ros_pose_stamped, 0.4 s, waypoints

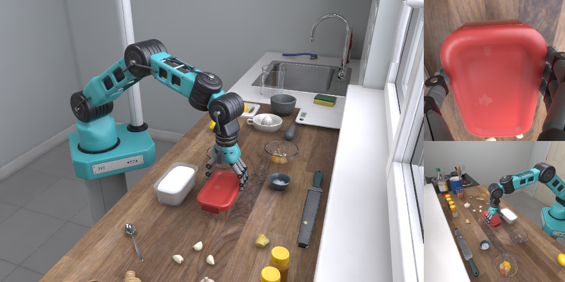R 555 297 74, 0 0 -100, 71 70 0, 92, tips 0 -53 123, 19 53 124, 0 53 124, -19 53 124. Camera 1345 -89 674, -81 35 -47, 40 92 -1
pose: {position: {x: 0.5546, y: 0.2969, z: 0.0740}, orientation: {x: -0.384, y: -0.923, z: -0.001, w: 0.000}}
gripper: {position: 0.0917}
thumb: {thumb_x: 0.0000, thumb_y: -0.0533, thumb_z: 0.1229}
index: {index_x: 0.0193, index_y: 0.0530, index_z: 0.1238}
middle: {middle_x: 0.0000, middle_y: 0.0532, middle_z: 0.1238}
ring: {ring_x: -0.0193, ring_y: 0.0531, ring_z: 0.1238}

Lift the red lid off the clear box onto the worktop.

pose: {position: {x: 0.5550, y: 0.2971, z: 0.0293}, orientation: {x: -0.384, y: -0.923, z: -0.002, w: -0.001}}
gripper: {position: 0.0768}
thumb: {thumb_x: 0.0000, thumb_y: -0.0231, thumb_z: 0.1235}
index: {index_x: 0.0193, index_y: 0.0360, index_z: 0.1258}
middle: {middle_x: 0.0000, middle_y: 0.0361, middle_z: 0.1258}
ring: {ring_x: -0.0193, ring_y: 0.0361, ring_z: 0.1258}
